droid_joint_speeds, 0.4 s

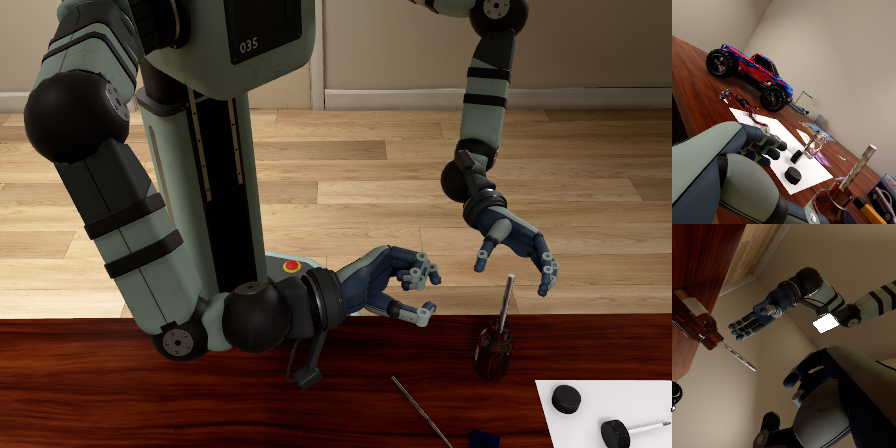R joints 102 36 14 76 -74 -19 -155, 601 -166 168, 87 50 -4, -50 87 -1, 18, tips 13 18 91, 14 61 92, 6 36 62, -9 34 55. L joints 84 18 34 86 -54 42 -3, 605 -1 86, 43 -90 -10, -90 -43 0, 72, tips 13 3 105, 17 -82 105, 3 -82 105, -11 -82 102. Torso joints 655. Camera 844 -570 659, -54 54 -65, 71 70 -1

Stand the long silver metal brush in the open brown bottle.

done
